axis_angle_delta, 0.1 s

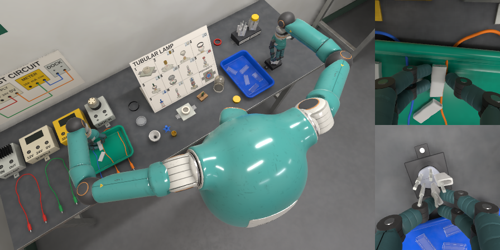R 477 -454 81, -8 -3 -100, -100 3 8, 1, tips 0 -9 146, 12 11 147, -12 7 146. L 380 582 21, 0 2 -100, 16 -99 -2, 18, tips 0 19 145, 12 -16 147, -12 -17 147. Base. Camera -126 239 1074, 38 -10 -92, -36 -93 -5

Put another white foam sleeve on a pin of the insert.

right position: 0.0 0.0 0.4; rotation: 0.08 -0.26 -0.96 0.2; gripper: 0.8; thumb: 0.0 -0.4 0.0; index: 0.0 0.3 0.0; middle: 0.0 0.3 0.0
left position: 0.0 -0.1 1.1; rotation: -0.97 0.23 0.01 0.2; gripper: 1.7; thumb: 0.0 -0.1 0.0; index: 0.0 0.1 -0.1; middle: 0.0 0.1 0.0
